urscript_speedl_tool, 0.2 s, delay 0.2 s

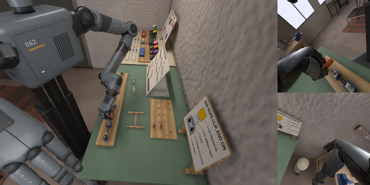R -164 263 105, 0 100 0, 88 0 -47, 96, tips 17 -13 122, 29 106 123, 6 107 125, -18 107 121. L -183 662 512, 1 100 0, 43 0 90, 9, tips 17 -34 123, 25 -61 124, 6 -57 124, -13 -41 58. Base. Camera 794, 1 68 73, 100 -2 0

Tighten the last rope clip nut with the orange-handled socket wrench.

speedl(in_tool([0.000, 0.000, 0.000, 0.00, 0.00, 0.00]), a=5) # right
rq_move(0) # right
set_thumb([0.000, 0.000, 0.000]) # right
set_index([0.000, 0.000, 0.000]) # right
set_middle([0.000, 0.000, 0.000]) # right
set_ring([0.000, 0.000, 0.000]) # right
speedl(in_tool([-0.002, -0.003, -0.001, 0.02, -0.03, 0.61]), a=5) # left
rq_move(255) # left
set_thumb([0.000, 0.000, 0.000]) # left
set_index([0.000, 0.000, 0.000]) # left
set_middle([0.000, 0.000, 0.000]) # left
set_ring([0.000, 0.000, 0.000]) # left
set_base([0.000, 0.000, 0.00])
